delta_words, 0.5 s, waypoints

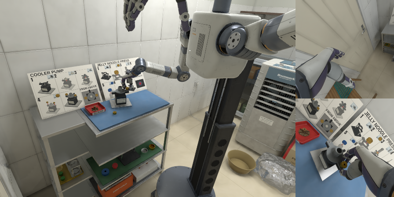R -118 536 1164, 0 100 1, -80 0 61, 26, tips 13 26 124, 24 67 125, 6 67 124, -10 40 63, -22 39 57. L 24 30 378, 0 100 0, 98 0 22, 96, tips 15 12 123, 21 -106 124, 4 -106 125, -13 -107 122, -28 -104 102. Camera 676, 3 47 88, 100 -6 0

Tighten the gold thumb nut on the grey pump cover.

R up 1 away 1 cw 12 close 22t504520495i498490498m500492498r500500499l501500499 L near 1 tipaway 0
